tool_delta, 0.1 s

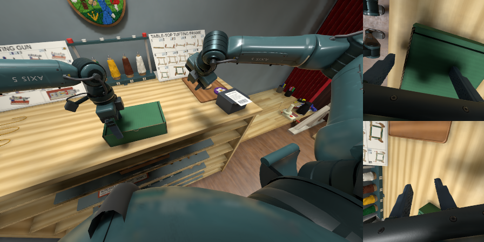R 52 253 477, -16 78 61, 62 56 -55, 40. L -243 345 319, 0 100 2, -36 -2 93, 100. Base. Camera 428, 0 71 70, 100 0 0

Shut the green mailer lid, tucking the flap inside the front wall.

R527538486505497508500 L501501480502501503460 B500500500
